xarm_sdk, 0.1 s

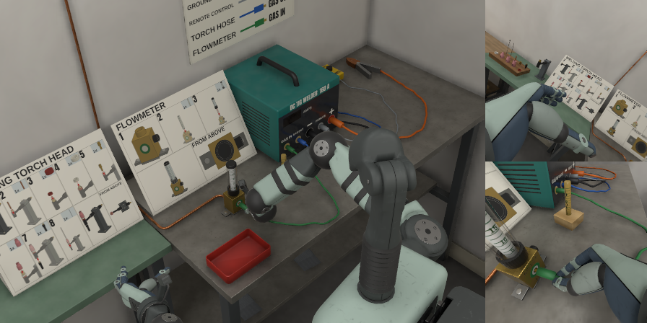R 606 -269 35, 73 8 -68, -18 -93 -31, 0, tips 13 30 105, 14 44 106, 6 37 61, -8 34 54. L 491 202 296, 51 -83 -23, -83 -54 13, 81, tips 13 10 103, 18 -89 104, 3 -89 105, -11 -90 102. Base. Camera -272 686 1322, 52 -56 -65, -76 -65 -6
right.set_servo_cartesian([606.2, -269.2, 35.3, -155.4, -41.9, -27.9])
right.set_gripper_position(0)
right.move_thumb(12.8, 29.9, 105.0)
right.move_index(13.8, 43.8, 105.6)
right.move_middle(5.5, 36.7, 60.7)
right.move_ring(-8.2, 33.8, 53.9)
left.set_servo_cartesian([490.6, 202.3, 295.7, 151.5, -74.8, -29.2])
left.set_gripper_position(850)
left.move_thumb(12.6, 10.3, 103.3)
left.move_index(17.8, -89.0, 104.3)
left.move_middle(3.4, -89.5, 105.3)
left.move_ring(-10.6, -90.1, 102.1)
base.move(0.0, 0.0, 0.0)

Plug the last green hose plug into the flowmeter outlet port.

right.set_servo_cartesian([607.8, -269.1, 35.4, -155.4, -41.9, -27.9])
right.move_thumb(13.8, 42.4, 101.0)
right.move_index(15.8, 34.2, 102.1)
right.move_middle(5.5, 36.7, 57.7)
right.move_ring(-8.2, 33.8, 51.9)
left.set_servo_cartesian([490.9, 202.3, 295.6, 151.8, -74.8, -29.5])
base.move(0.1, 0.0, 0.0)
